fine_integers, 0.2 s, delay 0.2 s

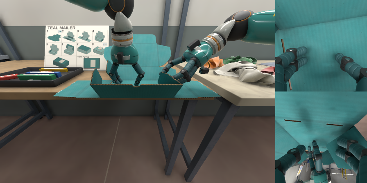R 508 -104 854, 0 77 -64, -99 -9 -11, 60, tips 0 -40 145, 12 39 147, -12 37 146. L 535 40 822, 30 -2 -95, -20 -98 -5, 54, tips 0 36 146, 12 -35 146, -12 -35 146. Base. Head 0 28. Camera 188 0 963, 88 0 -47, 0 -100 0
50787,-10447,85390,-18002,15554,7299,5997,0,-3950,14549,1151,3861,14679,-1152,3653,14642,53502,4040,82177,-30741,3250,-4698,5371,0,3599,14554,1152,-3506,14650,-1151,-3458,14641,0,0,0,-2,4896

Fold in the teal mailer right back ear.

53744,-18799,86533,-16436,17765,8375,7489,0,-5005,14553,1151,4851,14683,-1151,4864,14650,53463,4134,80602,-30655,3234,-4542,6152,0,4351,14728,1152,-3475,14654,-1151,-3396,14756,2,13,1,-9,4895
